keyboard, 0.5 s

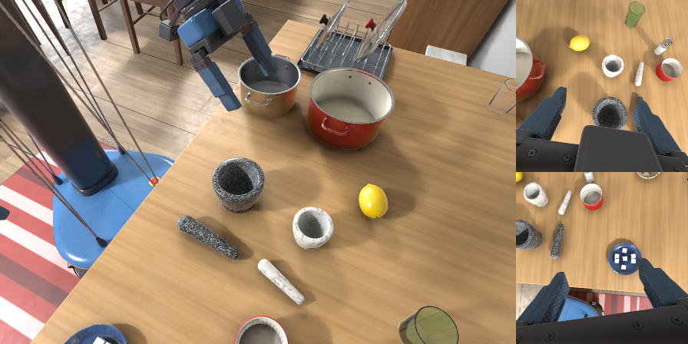R -278 281 95, 45 89 -8, -21 2 -98, 94. L -4 309 394, 54 77 -35, -57 2 -82, 94. Camera 1360, 2 81 58, 100 -2 0

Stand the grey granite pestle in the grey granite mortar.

L> a35 f23 s103 k3 q6 l4
